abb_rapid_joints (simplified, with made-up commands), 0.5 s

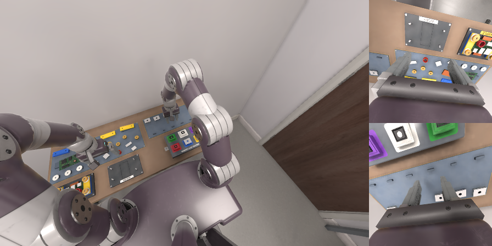R joints -4 33 23 93 0 32 9, 467 -161 61, 0 0 -100, 8 100 0, 50. L joints 6 6 13 129 0 31 -6, 332 219 164, 0 0 -100, 0 100 0, 94. Torso joints 701. Base. Camera 5 -30 744, 49 -24 -84, -43 -90 0
T_ROB_R: MoveAbsJ [-3.9,32.8,23.0,92.8,-0.1,31.6,8.7], v10, fine, tool0;
T_ROB_R: g_MoveTo 50.2;
T_ROB_L: MoveAbsJ [6.2,5.7,13.3,129.4,-0.4,31.2,-5.8], v10, fine, tool0;
T_ROB_L: g_MoveTo 94.0;
Set_torso [700.8];
Set_base [0.0,0.0,0.0];

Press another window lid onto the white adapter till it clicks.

T_ROB_R: MoveAbsJ [-4.9,50.8,15.1,70.7,-0.3,43.2,12.1], v200, fine, tool0;
T_ROB_L: MoveAbsJ [6.2,5.7,13.3,129.5,-0.4,31.2,-5.9], v10, fine, tool0;
